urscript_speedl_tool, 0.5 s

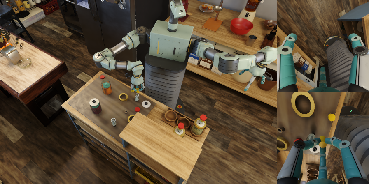R -22 1115 905, 0 100 0, 82 0 57, 15, tips 0 -15 146, 13 7 146, -15 8 146. L 732 940 818, 0 100 0, -58 0 -82, 142, tips 0 82 147, 71 -41 147, -71 -41 147. Base. Camera 1221, -1 79 62, 100 1 0

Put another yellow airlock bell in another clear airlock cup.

speedl(in_tool([-0.053, -0.120, -0.065, 0.01, 0.00, 0.18]), a=5) # right
rq_move(254) # right
set_thumb([0.000, 0.000, 0.000]) # right
set_index([0.000, 0.000, 0.000]) # right
set_middle([0.000, 0.000, 0.000]) # right
speedl(in_tool([0.000, 0.000, 0.000, 0.00, 0.00, 0.00]), a=5) # left
rq_move(0) # left
set_thumb([0.000, 0.000, 0.000]) # left
set_index([0.000, 0.000, 0.000]) # left
set_middle([0.000, 0.000, 0.000]) # left
set_base([0.000, 0.000, 0.000])
